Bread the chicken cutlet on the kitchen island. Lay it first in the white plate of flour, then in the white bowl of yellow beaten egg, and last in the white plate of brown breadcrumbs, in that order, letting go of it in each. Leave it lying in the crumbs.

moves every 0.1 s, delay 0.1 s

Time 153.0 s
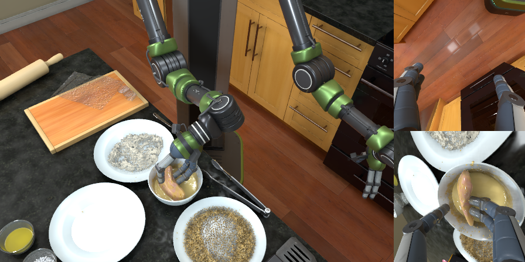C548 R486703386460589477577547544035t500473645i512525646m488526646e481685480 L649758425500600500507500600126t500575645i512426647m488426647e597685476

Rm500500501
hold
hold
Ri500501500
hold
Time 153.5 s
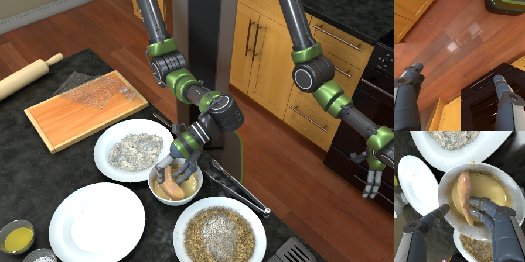C548 R486703386460589477577546544035t500473645i512526646m488526647e481685480 L649758425500600500507500600126t500575645i512426647m488426647e597685476

hold
R499500501503501502500i500500501
R500499500507504505500
R501498499511507507500
R501497499513508508500i500499500
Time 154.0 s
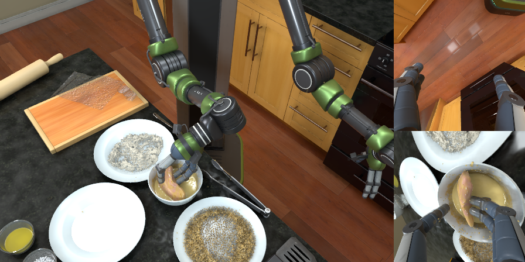C548 R486703386456588482577547544036t500473645i512527647m488526647e482683478 L649758425500600500507500600126t500575645i512426647m488426647e597685476

R500498500510506506500
R499498501506504504500
hold
hold
hold
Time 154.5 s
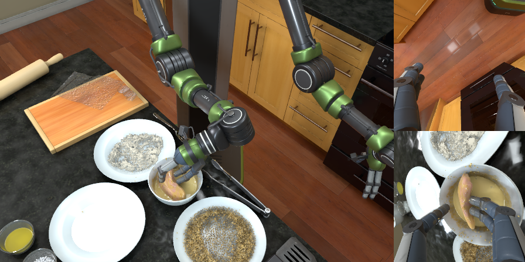C548 R486703386449586495577547544036t500473645i512526647m488526647e486676471 L649758425500600500507500600126t500575645i512426647m488426647e597685476

hold
hold
hold
hold
Ri500508501
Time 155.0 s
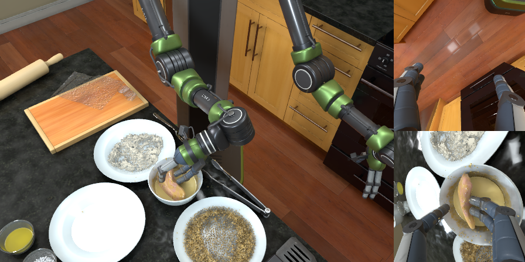C548 R486702386450586495577547543036t500473645i512526647m488526647e486676471 L649758425500600500507500600126t500575645i512426647m488426647e597685476

hold
Ri500508501
Ri500507500
Ri500506499
Ri500506499
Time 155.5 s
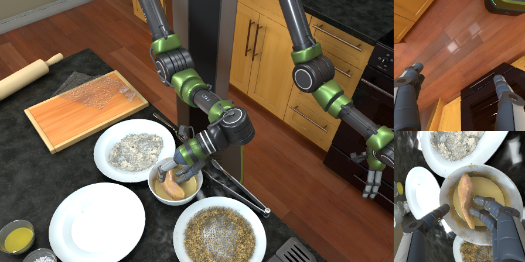C548 R486702386450586495577547543040t500473645i512536648m488526647e486676471 L649758425500600500507500600126t500575645i512426647m488426647e597685476

Ri500506499
Ri500506499
hold
hold
hold
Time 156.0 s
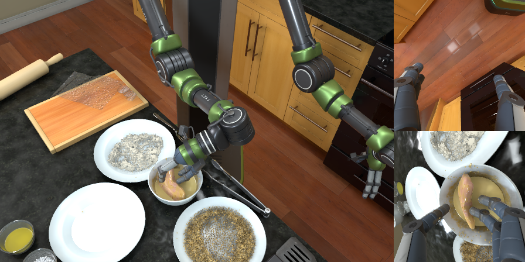C548 R486702386450586495577547543044t500473645i512543646m488526647e486676471 L649758425500600500507500600126t500575645i512426647m488426647e597685476

R498500501497498498500
R497501502493496496500
R497501503489493494500
R496502504486491492500
R496502504484490491500
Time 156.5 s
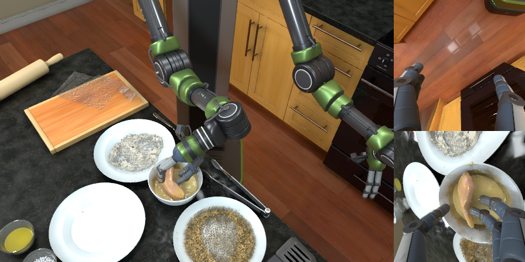C548 R486703386454588486577547544045t500473645i512544646m488526647e484680475 L649758425500600500507500600126t500575645i512426647m488426647e597685476

R496502504483490490500
R495502503483490490500
R496502502483490490500
R495503502483490491500
R496503502483490491500
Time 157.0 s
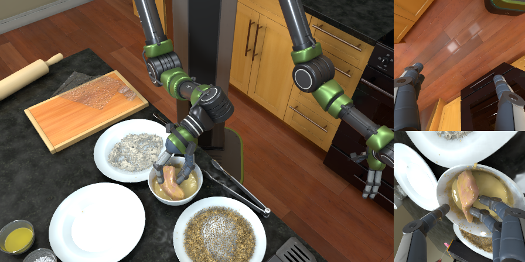C548 R485704386471586458577546544045t500473645i512544646m488526647e476691488 L649758425500600500507500600126t500575645i512426647m488426647e597685476

R496502503485491492500
R497502502486491492500
R497502502488493494500
R497502501490494495500
hold
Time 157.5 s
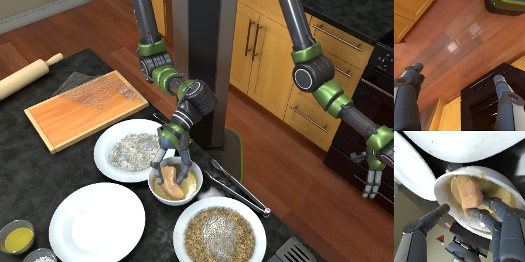C548 R484704386487578438577547544045t500473645i512544646m488526647e469698500 L649758425500600500507500600126t500575645i512426647m488426647e597685476

hold
hold
hold
R499500501
hold
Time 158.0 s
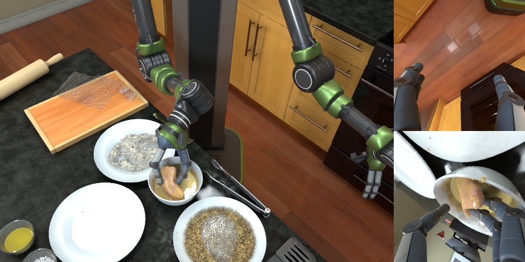C548 R484705386490576435577547544045t500473645i512544646m488526647e467700503 L649758425500600500507500600126t500575645i512426647m488426647e597685476

hold
hold
Ri500501501
hold
hold
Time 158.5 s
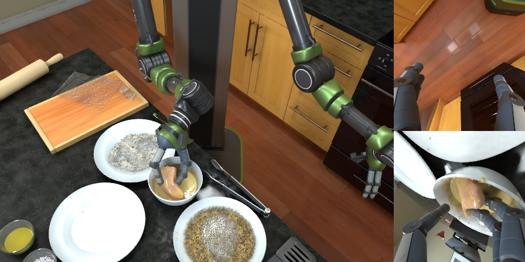C548 R484705386490576435577547544045t500473645i512545647m488526647e467700503 L649758425500600500507500600126t500575645i512426647m488426647e597685476

hold
hold
Ri500499499
hold
hold
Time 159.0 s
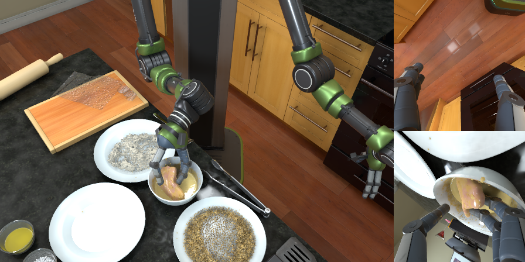C548 R484705386490576435577547544045t500473645i512544647m488526647e467700503 L649758425500600500507500600126t500575645i512426647m488426647e597685476

hold
Ri500501500
Ri500502500
hold
Ri500503501
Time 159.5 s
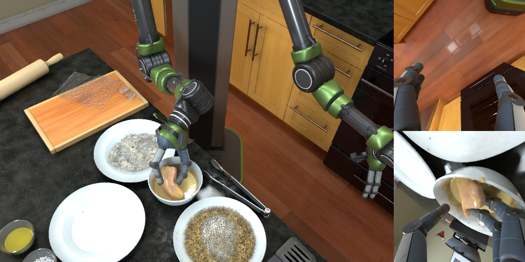C548 R484705386490576435577547544045t500473645i512544646m488526647e467700503 L649758425500600500507500600126t500575645i512426647m488426647e597685476

hold
hold
Ri500499500
Ri500497499
hold
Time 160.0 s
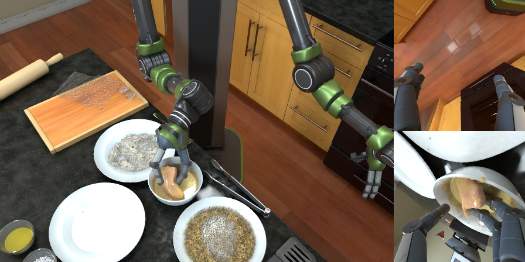C548 R484705386490576435577547544046t500473645i512546647m488526647e467700503 L649758425500600500507500600126t500575645i512426647m488426647e597685476

hold
hold
hold
Ri500501500
Ri500502500
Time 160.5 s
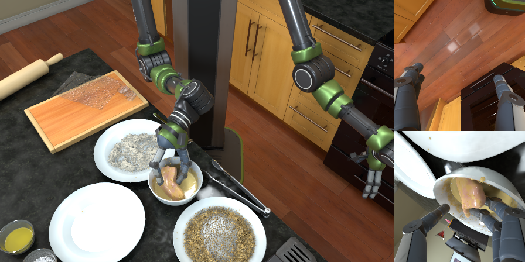C548 R484705386490576435577547544045t500473645i512543646m488526647e467700503 L649758425500600500507500600126t500575645i512426647m488426647e597685476

Ri500503500
hold
hold
hold
Ri500501500
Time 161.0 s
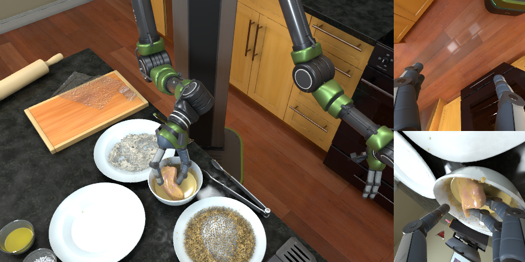C548 R484705386490576435577547544045t500473645i512545647m488526647e467700503 L649758425500600500507500600126t500575645i512426647m488426647e597685476

Ri500491500
hold
hold
hold
hold
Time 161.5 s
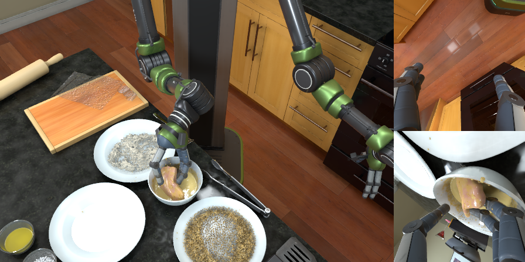C548 R484705386490576435577547544041t500473645i512537647m488526647e467700503 L649758425500600500507500600126t500575645i512426647m488426647e597685476

hold
hold
hold
hold
Ri500493500
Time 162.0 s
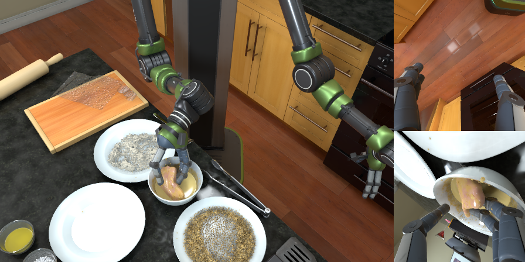C548 R484705386490576435577547544041t500473645i512537647m488526647e467700503 L649758425500600500507500600126t500575645i512426647m488426647e597685476

hold
Ri500493500
hold
hold
hold
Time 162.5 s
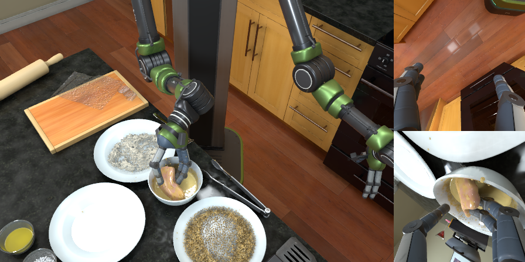C548 R484705386490576435577547544038t500473645i512532647m488526647e467700503 L649758425500600500507500600126t500575645i512426647m488426647e597685476

hold
hold
hold
Ri500500499m500508501
Ri500500499
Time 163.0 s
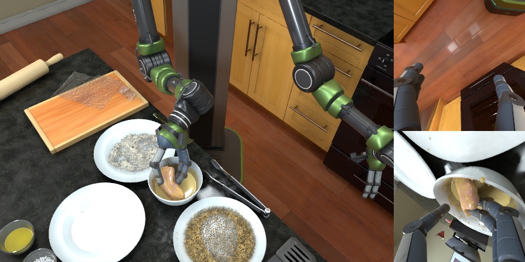C548 R484705386490576435577547544038t500473645i512531647m488526647e467700503 L649758425500600500507500600126t500575645i512426647m488426647e597685476

Ri500500499m500508501
Ri500499500m500508500
Rm500507500
Rm500507499
Rm500507499
